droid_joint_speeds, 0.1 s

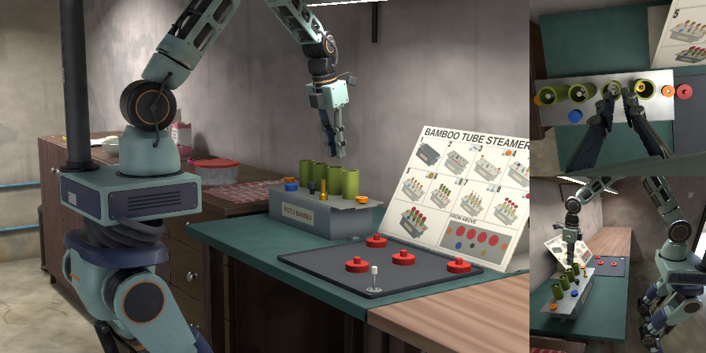R joints 13 33 29 96 -23 44 17, 600 84 996, 23 3 -97, 14 -99 0, 17. Torso joints 373. Base. Camera -650 -1540 1283, 53 83 -17, 84 -54 -1

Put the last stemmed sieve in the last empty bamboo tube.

[0.51, -0.28, 0.05, 0.52, 0.17, -0.27, -0.43, 0.83, 0.000, 0.000, 0.000, 0.00]
